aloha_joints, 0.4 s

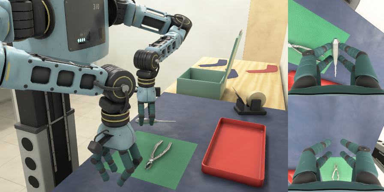R joints 85 71 -109 127 74 -73 -121, 358 -253 102, 0 0 -100, -100 -1 0, 21, tips 19 -19 131, 19 19 131, -19 19 131, -19 -19 131. L joints 73 40 -108 132 61 -79 36, 275 96 69, 0 1 -100, -48 88 1, 16, tips 19 15 130, 19 -17 131, -19 -15 131, -19 13 131. Torso joints 811. Base. Camera 623 -688 485, -39 85 -35, 91 42 1
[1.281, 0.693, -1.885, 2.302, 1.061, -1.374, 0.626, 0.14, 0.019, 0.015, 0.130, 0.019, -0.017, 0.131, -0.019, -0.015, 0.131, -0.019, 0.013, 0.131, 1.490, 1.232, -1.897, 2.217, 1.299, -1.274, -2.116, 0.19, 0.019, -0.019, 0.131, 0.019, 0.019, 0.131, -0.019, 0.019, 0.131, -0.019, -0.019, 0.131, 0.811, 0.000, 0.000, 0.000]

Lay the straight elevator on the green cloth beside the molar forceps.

[1.180, 0.367, -1.727, 2.018, 1.108, -1.483, 1.288, 0.00, 0.019, -0.001, 0.124, 0.019, 0.007, 0.120, -0.019, 0.009, 0.119, -0.019, -0.009, 0.119, 1.491, 1.234, -1.896, 2.220, 1.300, -1.275, -2.116, 0.19, 0.019, -0.018, 0.131, 0.019, 0.019, 0.131, -0.019, 0.019, 0.131, -0.019, -0.019, 0.131, 0.810, 0.000, 0.000, 0.000]
